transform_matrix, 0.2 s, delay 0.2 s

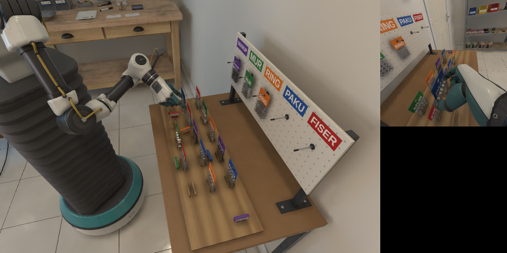R 320 -505 183, 54 -45 -71, -64 -77 0, 38, tips 16 10 124, 15 83 126, 6 44 64, -9 41 57, -21 40 52. Base. Camera -199 -936 716, 56 42 -71, 60 -80 -1
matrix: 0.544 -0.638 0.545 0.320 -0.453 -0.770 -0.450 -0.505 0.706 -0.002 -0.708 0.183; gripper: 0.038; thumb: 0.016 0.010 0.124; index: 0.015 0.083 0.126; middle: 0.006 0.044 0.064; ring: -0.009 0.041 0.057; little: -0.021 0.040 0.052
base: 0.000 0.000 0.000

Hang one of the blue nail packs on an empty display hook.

matrix: 0.544 -0.641 0.542 0.341 -0.454 -0.768 -0.452 -0.605 0.706 0.000 -0.708 0.203; gripper: 0.024; thumb: 0.017 0.032 0.122; index: 0.017 0.060 0.123; middle: 0.006 0.044 0.063; ring: -0.010 0.041 0.057; little: -0.021 0.041 0.051
